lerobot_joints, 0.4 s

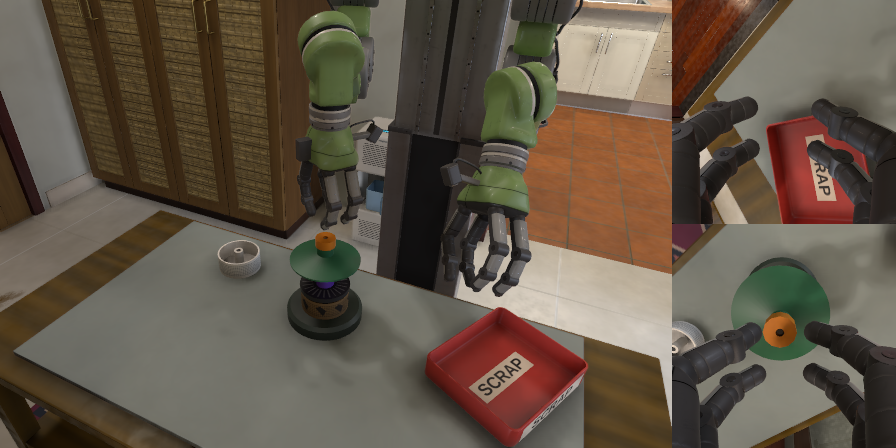R joints -19 16 66 34 112 157 76, 564 -34 1085, 0 0 -100, 57 82 0, 30, tips 18 -23 147, 18 23 146, -18 23 146, -18 -23 146. L joints 1 -16 77 58 149 101 -170, 629 212 1082, 57 2 -82, -60 -68 -43, 39, tips 18 27 146, 18 -27 147, -18 -27 147, -18 27 147. Torso joints 795. Base. Camera 1142 232 1467, -77 -34 -54, -41 91 2
{"right_j1.pos": -18.8, "right_j2.pos": 16.1, "right_j3.pos": 65.8, "right_j4.pos": 34.3, "right_j5.pos": 112.1, "right_j6.pos": 156.9, "right_j7.pos": 75.9, "right_grip.pos": 24, "right_thumb_x.pos": 18.4, "right_thumb_y.pos": -23.4, "right_thumb_z.pos": 146.6, "right_index_x.pos": 18.4, "right_index_y.pos": 22.9, "right_index_z.pos": 146.3, "right_middle_x.pos": -18.4, "right_middle_y.pos": 22.9, "right_middle_z.pos": 146.3, "right_ring_x.pos": -18.4, "right_ring_y.pos": -22.9, "right_ring_z.pos": 146.3, "left_j1.pos": 1.5, "left_j2.pos": -16.4, "left_j3.pos": 77.5, "left_j4.pos": 57.7, "left_j5.pos": 148.7, "left_j6.pos": 101.0, "left_j7.pos": -169.7, "left_grip.pos": 31, "left_thumb_x.pos": 18.4, "left_thumb_y.pos": 27.4, "left_thumb_z.pos": 146.3, "left_index_x.pos": 18.4, "left_index_y.pos": -27.3, "left_index_z.pos": 146.6, "left_middle_x.pos": -18.4, "left_middle_y.pos": -27.3, "left_middle_z.pos": 146.6, "left_ring_x.pos": -18.4, "left_ring_y.pos": 27.3, "left_ring_z.pos": 146.6, "t1.pos": 794.7, "forward.pos": 0.0, "left.pos": 0.0, "turn_left.pos": 0.0}

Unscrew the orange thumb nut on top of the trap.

{"right_j1.pos": -18.5, "right_j2.pos": 16.7, "right_j3.pos": 62.3, "right_j4.pos": 38.5, "right_j5.pos": 108.3, "right_j6.pos": 161.3, "right_j7.pos": 110.8, "right_grip.pos": 24, "right_thumb_x.pos": 18.4, "right_thumb_y.pos": -23.4, "right_thumb_z.pos": 146.7, "right_index_x.pos": 18.4, "right_index_y.pos": 23.3, "right_index_z.pos": 146.4, "right_middle_x.pos": -18.4, "right_middle_y.pos": 23.3, "right_middle_z.pos": 146.4, "right_ring_x.pos": -18.4, "right_ring_y.pos": -23.2, "right_ring_z.pos": 146.4, "left_j1.pos": 1.5, "left_j2.pos": -15.1, "left_j3.pos": 73.9, "left_j4.pos": 61.2, "left_j5.pos": 148.2, "left_j6.pos": 102.2, "left_j7.pos": -138.7, "left_grip.pos": 31, "left_thumb_x.pos": 18.4, "left_thumb_y.pos": 27.4, "left_thumb_z.pos": 146.3, "left_index_x.pos": 18.4, "left_index_y.pos": -27.1, "left_index_z.pos": 146.6, "left_middle_x.pos": -18.4, "left_middle_y.pos": -27.1, "left_middle_z.pos": 146.6, "left_ring_x.pos": -18.4, "left_ring_y.pos": 27.0, "left_ring_z.pos": 146.6, "t1.pos": 796.7, "forward.pos": 0.1, "left.pos": 0.0, "turn_left.pos": 0.0}
